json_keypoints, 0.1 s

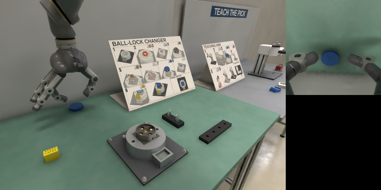R 780 76 84, 7 0 -100, 0 100 0, 56, tips 0 -41 164, 30 125 157, 0 39 166, -30 124 157. Base. Camera 213 205 337, 71 -56 -43, -62 -79 1
{"arm": {"points": [771.0, 75.9, 203.8, 779.4, 37.9, 84.1, 779.6, 114.2, 84.2], "thumb": [0.0, -41.0, 163.6], "index": [30.3, 124.7, 156.8], "middle": [0.0, 38.6, 166.2], "ring": [-30.3, 124.1, 157.3]}, "base": [0.0, 0.0, 0.000]}

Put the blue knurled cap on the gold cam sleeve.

{"arm": {"points": [806.7, 72.2, 184.6, 821.3, 34.1, 65.4, 821.5, 110.3, 65.5], "thumb": [0.0, -41.1, 163.5], "index": [30.3, 124.8, 156.7], "middle": [0.0, 38.5, 166.4], "ring": [-30.3, 123.5, 157.7]}, "base": [0.2, 0.0, 0.000]}
